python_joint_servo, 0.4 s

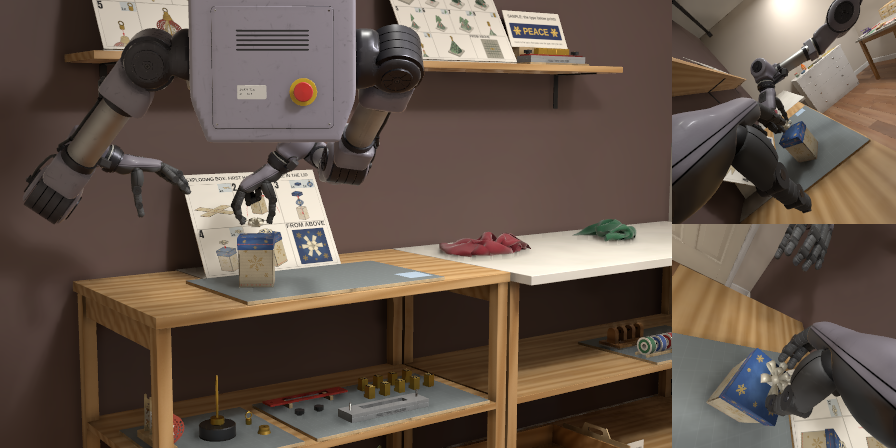R joints 48 -13 47 -153 83 97, 618 60 174, 14 0 -99, 2 100 0, 49, tips 15 13 124, 23 78 125, 5 76 125, -12 43 56, -28 40 51. L joints 15 38 85 -85 79 109, 491 268 231, 16 -39 -91, -34 84 -42, 96, tips 15 12 123, 26 -106 124, 5 -106 125, -16 -106 122, -40 -101 104. Torso joints 590. Base. Camera -1770 -32 443, 99 -4 -12, -5 -100 0
right.servo_j([0.836, -0.225, 0.828, -2.672, 1.443, 1.686])
right.gripper.move(0.049)
right.move_thumb(0.015, 0.013, 0.124)
right.move_index(0.023, 0.078, 0.125)
right.move_middle(0.005, 0.076, 0.125)
right.move_ring(-0.012, 0.043, 0.056)
right.move_little(-0.028, 0.040, 0.051)
left.servo_j([0.264, 0.661, 1.478, -1.480, 1.379, 1.900])
left.gripper.move(0.096)
left.move_thumb(0.015, 0.012, 0.123)
left.move_index(0.026, -0.106, 0.124)
left.move_middle(0.005, -0.106, 0.125)
left.move_ring(-0.016, -0.106, 0.122)
left.move_little(-0.040, -0.101, 0.104)
torso.move(0.590)
base.move(0.000, 0.000, 0.000)

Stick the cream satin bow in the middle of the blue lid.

right.servo_j([0.834, -0.224, 0.830, -2.671, 1.442, 1.685])
right.gripper.move(0.034)
right.move_thumb(0.017, 0.026, 0.123)
right.move_index(0.022, 0.071, 0.124)
right.move_middle(0.005, 0.071, 0.124)
right.move_ring(-0.012, 0.042, 0.056)
right.move_little(-0.027, 0.040, 0.051)
left.move_thumb(0.015, 0.013, 0.123)
left.move_index(0.026, -0.107, 0.124)
left.move_little(-0.040, -0.102, 0.103)
